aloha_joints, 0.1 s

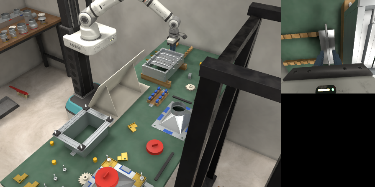R joints -19 50 76 0 53 15, 677 214 66, 1 0 -100, 8 -100 0, 28. Torso joints 532. Base. Camera 1487 -1244 1051, -46 61 -64, 80 60 -1
[-0.333, 0.875, 1.333, -0.001, 0.924, 0.257, 0.26, 0.532, 0.000, 0.000, 0.000]

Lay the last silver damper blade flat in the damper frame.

[-0.334, 0.900, 1.338, -0.001, 0.895, 0.257, 0.26, 0.532, 0.000, 0.000, 0.000]
